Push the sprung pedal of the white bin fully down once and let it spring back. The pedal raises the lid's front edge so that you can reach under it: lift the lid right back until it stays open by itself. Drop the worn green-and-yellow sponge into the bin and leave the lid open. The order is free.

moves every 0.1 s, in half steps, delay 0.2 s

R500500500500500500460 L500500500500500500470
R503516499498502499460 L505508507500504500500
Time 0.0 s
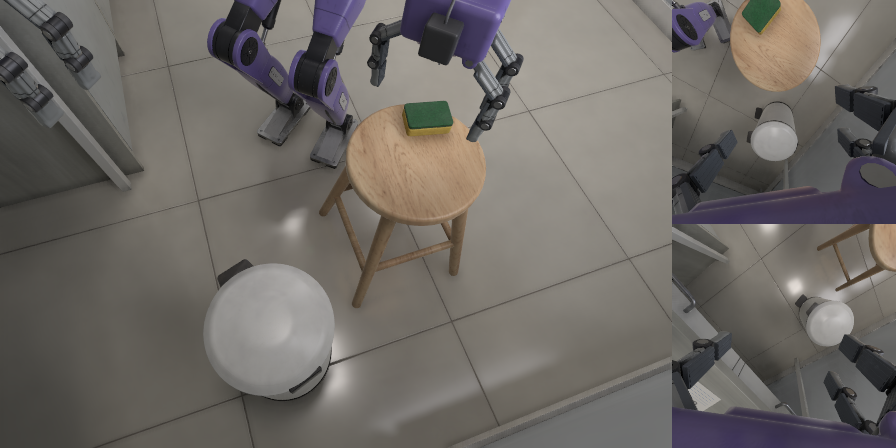C566 R420582326500600500590500456128e367531391 L531602339500600500590500456128e599549388

R505544498498504499460 L513520518500510500500
R507572499496504498500 L522530527500516500500
R508592497495506497460 L527536531500520500500
R510602498493508496460 L528540534499520502500
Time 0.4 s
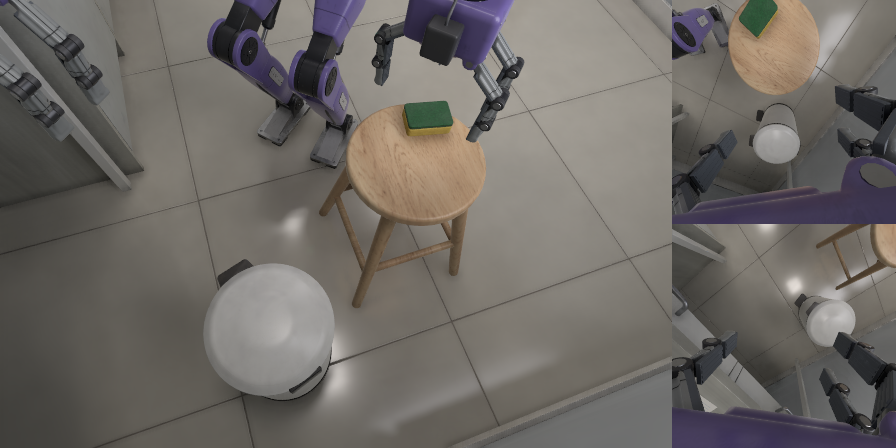C566 R421589325500600499589499454110e367534391 L534605341500600500587500451127e600550390

R512604499494508495460 L529542535499520502500
R513604500492508494460 L528540537498522499500
R513604500491510495460 L527540536498522499500
R513604500493510496460 L527540536500520500500
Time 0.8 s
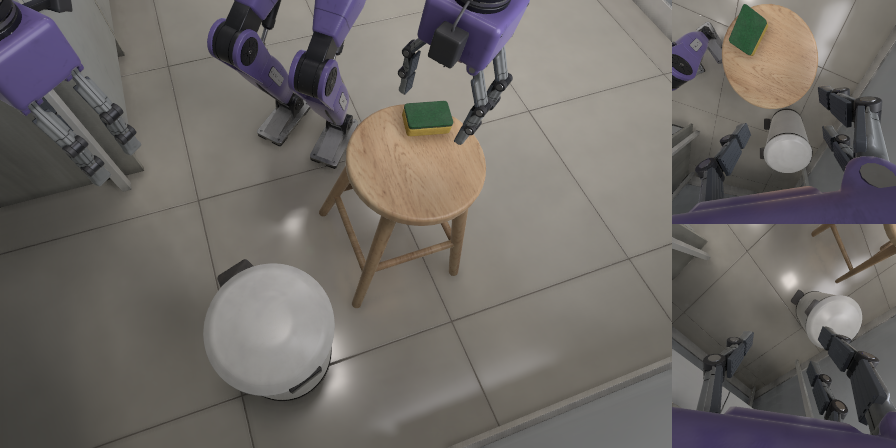C566 R423612325503600495586494449078e367546392 L540614349499600499578501437098e604555403

R514604503494508495460 L525538535500520500500
R516604504494508495460 L523538534500522500500
R518604505496506494464 L520536535500522500500
R521602508498506495500 L519536534500520500500
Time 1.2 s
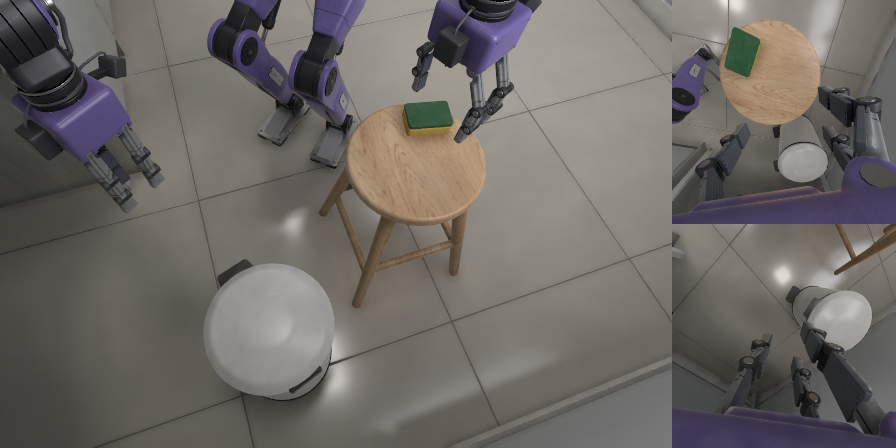C566 R426635325506599490582489444027e368559395 L546623357499600499566500425098e606557416

R521602508498508495500 L517534533498520499500
R523602512499508493500 L515534532499522502500
R525602513499508493500 L513532531499522502500
R524600510499508493500 L512534533500520500500
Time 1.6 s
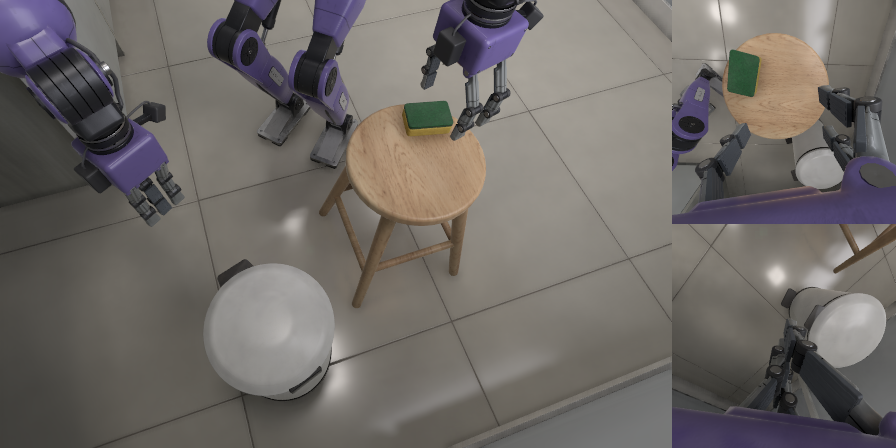C566 R431658327510599489578485439000e373572397 L550631364498600499553500415098e606556426

R525600508499508493500 L511536537500520500500
R525602504493510492500 L509538540500518500500
R525602499487514491500 L507542544500518500500
R523602494485520490500 L502542546497520501500
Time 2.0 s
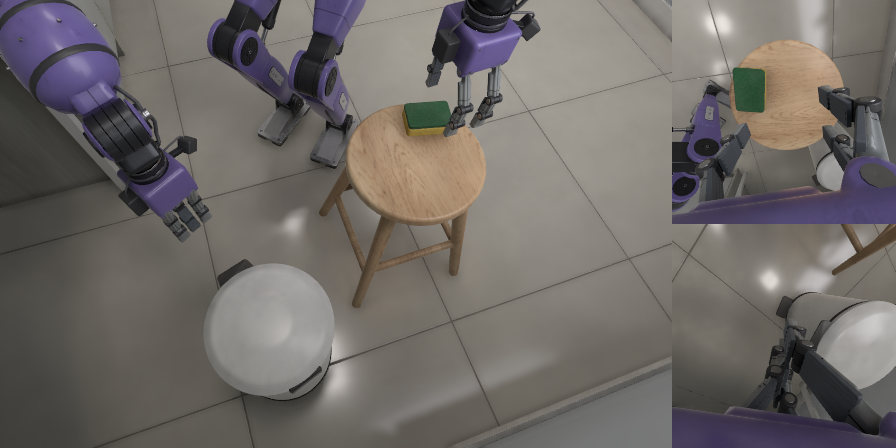C566 R437681329515598488573481434000e381584399 L553639372498600499538500408098e606554433

R523600489480522490500 L498542548497520501500
R522592488479520492500 L494538544500518500500
R517580488481518493500 L491534540500518500500
R513562488485514495500 L489528535500516500500
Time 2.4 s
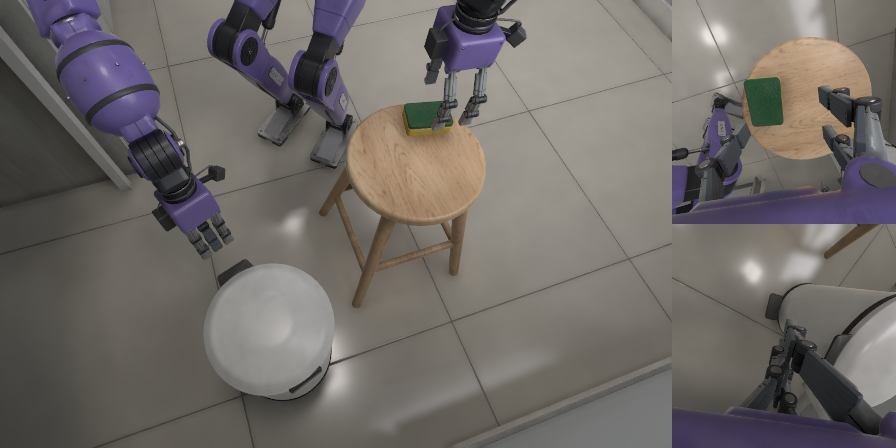C566 R442704328519595474561468428000e393598404 L553648382497600498524499403098e606553441

R509544491488510496500 L490522529500512500500
R505526494492508498500 L494514517e495510511
L496506507502502501500e498506508
hold
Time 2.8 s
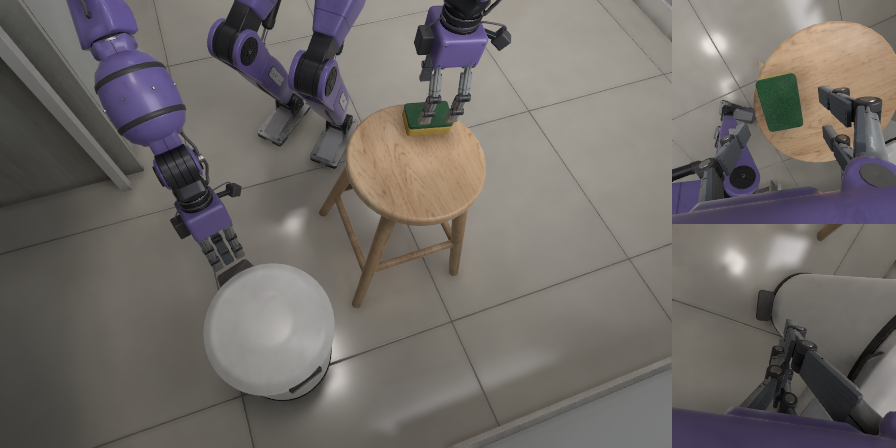C566 R445716326520591463553458426000e405605407 L551654389497600498513499401098e605554444

L501500498500500500500
hold
hold
hold
